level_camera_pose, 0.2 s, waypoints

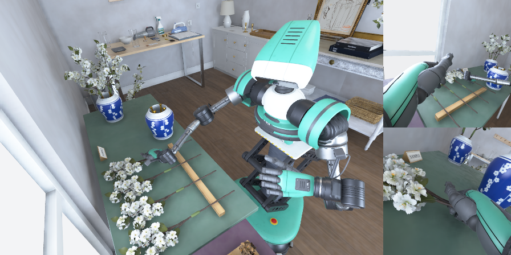R -306 828 787, -38 92 11, -49 -31 82, 0, tips 56 100 78, 23 56 87, 5 50 70, -12 47 66, -29 48 67. L 215 544 444, -42 54 73, 89 39 21, 0, tips 64 -95 80, 22 -64 95, 5 -66 100, -12 -61 95, -30 -56 82. Base. Camera 1591, -5 60 80, 100 9 0
R424707447462592511451469582000t500500500i500500500m500500500r500500500l500500500 L554636361458554573589539521000t500500500i500500500m500500500r500500500l500500500 B500500500

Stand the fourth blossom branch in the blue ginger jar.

R423703446461592508454473585000t499500500i500498497m500500497r500500499l500500499 Lt500499500m500500501
